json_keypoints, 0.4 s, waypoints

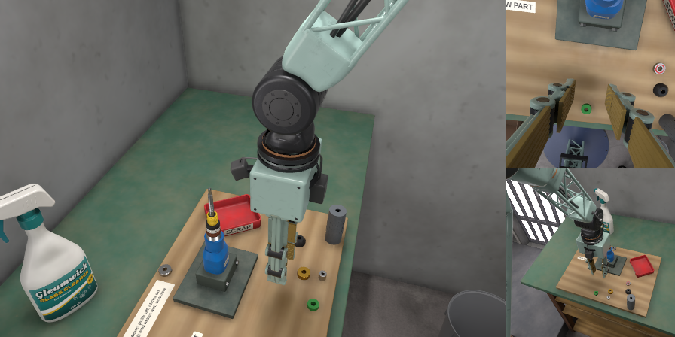R 663 -18 134, 0 0 -100, 0 -100 0, 48. Camera 555 454 727, 25 -74 -62, -95 -32 0
{"arm": {"points": [662.8, -18.3, 254.0, 662.5, 15.9, 134.0, 662.5, -52.1, 133.9]}}

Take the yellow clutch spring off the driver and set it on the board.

{"arm": {"points": [763.7, -17.9, 329.6, 763.7, 16.3, 209.7, 763.8, -51.6, 209.6]}}
